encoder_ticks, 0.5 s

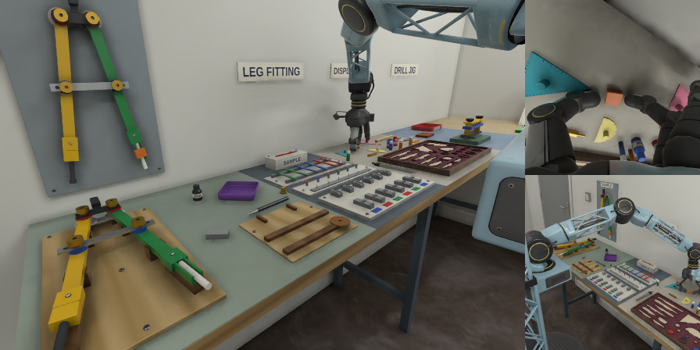R joints 16 70 -46 66 49 57 7, 739 -551 6, 4 -9 -100, 33 -94 10, 37, tips 0 -31 158, 30 124 157, 0 29 160, -30 123 159. Torso joints 490. Camera 134 533 297, 71 -62 -33, -67 -74 -4
2230,2847,1526,2801,2606,2694,2127,37,0,-31,158,30,124,157,0,29,160,-30,123,159,490

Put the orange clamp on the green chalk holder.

2230,2846,1527,2803,2606,2691,2126,24,0,-25,158,30,124,157,0,21,160,-30,125,156,490
